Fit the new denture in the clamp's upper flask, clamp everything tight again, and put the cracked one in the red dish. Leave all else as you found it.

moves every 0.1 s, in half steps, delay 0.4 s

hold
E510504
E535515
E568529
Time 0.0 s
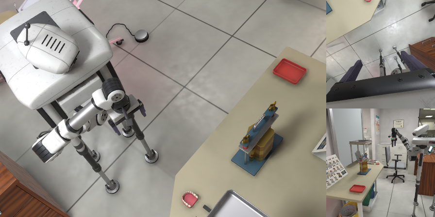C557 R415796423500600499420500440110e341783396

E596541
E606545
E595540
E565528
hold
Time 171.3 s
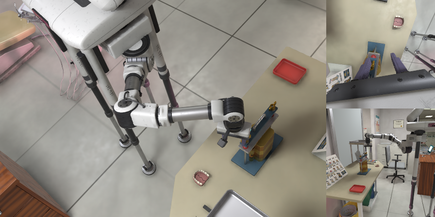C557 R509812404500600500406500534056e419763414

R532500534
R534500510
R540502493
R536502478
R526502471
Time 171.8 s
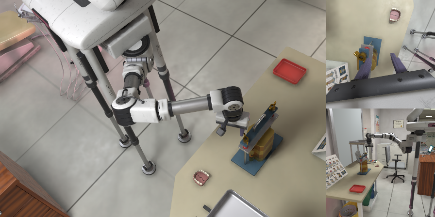C557 R512812415499600499406500534056e422761415

R519502471
R520504480
R517508483
R503508478
R495506479
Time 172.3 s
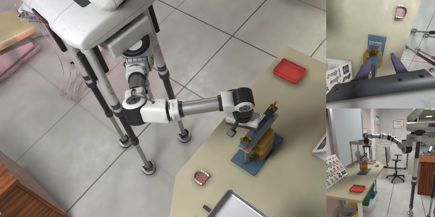C557 R520812410499600500406499534055e430762415

R496502488
hold
hold
hold
R498500501500500500474
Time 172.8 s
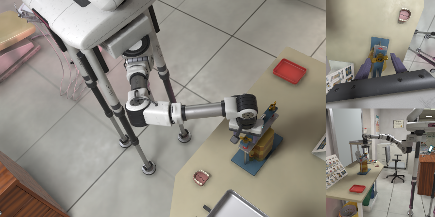C557 R521814406500600500406500534056e432764415

hold
hold
hold
hold
hold
hold
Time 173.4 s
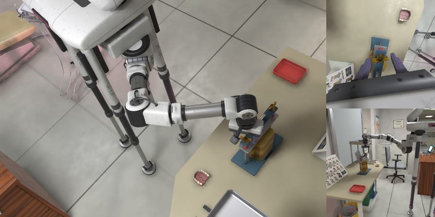C557 R521814406500600500406500534056e432764415

hold
R497500500500522500500
R497500500500562500500
R497500500500592500500e502502499
R497500500500602500500
R497500500500602500500
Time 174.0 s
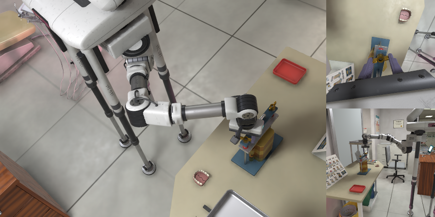C557 R522814406500600500406500535043e432763415

R498500501500604500500e499502498
R498500501500604500500
R497500500500604500500e498496501
R497500500500604500500e499506498
R497500502500604500500e498510497
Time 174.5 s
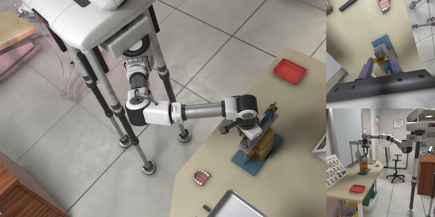C557 R522814406500600500461500592043e432763415

R497500502500590500500
R497500502500568500500
R497500502500542500500
hold
R497500502501506502500
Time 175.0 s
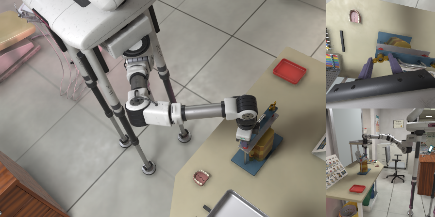C557 R522814405500600500549500587043e432763415

hold
hold
R497500502501502502513
hold
hold
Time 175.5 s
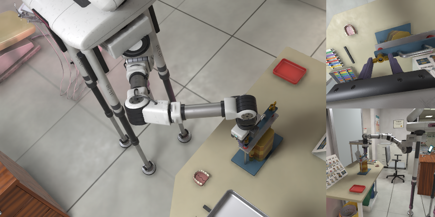C557 R522814405501600500569499572043e431762415

hold
hold
hold
R500488500
R500466500
R499456498500494500500
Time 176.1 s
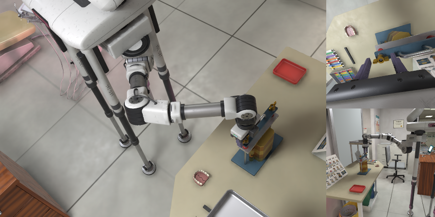C557 R521814406500600500570500572056e431762415

R493462498500484500500
R481480494500474500526
R464502492500466500500
R450524489500462500500
R441540487500460500500
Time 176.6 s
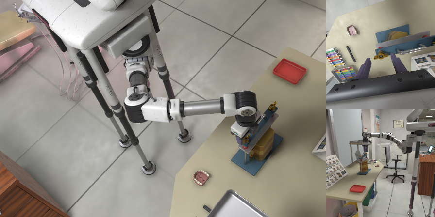C557 R521807406500600500566500575056e432759416

R437548484500460500500
R437552484500460500500
R439556485500460500500
R441558487501460502500
R442560488501460502500
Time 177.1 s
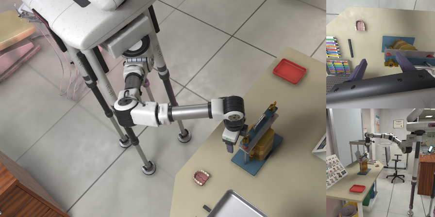C557 R508813402500600500537500593082e418764414

R443560487500460500500
R446562487502462499500
R447564489502462499500
R449566488500460500500
R452566488500460500500
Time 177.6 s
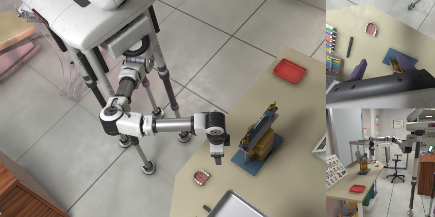C557 R493828398500600500501500600082e403773413

R453570490500460500500
R457572492500460500500
R464568492500460500500
R472562493500462500500
R482550496500462500500
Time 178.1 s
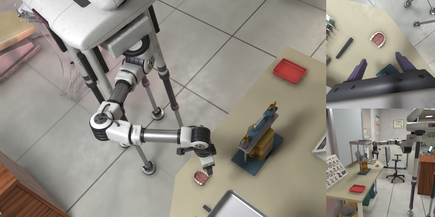C557 R479846395500600500466500594082e391784414

R490534497500460500500
R496520501500466500500
R498512501498474501500
R500506500498484501500
hold
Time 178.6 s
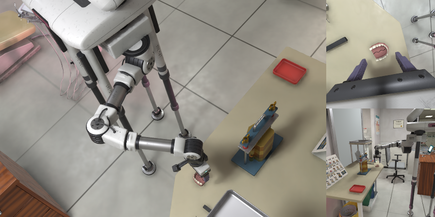C557 R473860393500600501435500576082e386791416

hold
hold
hold
hold
R498514501
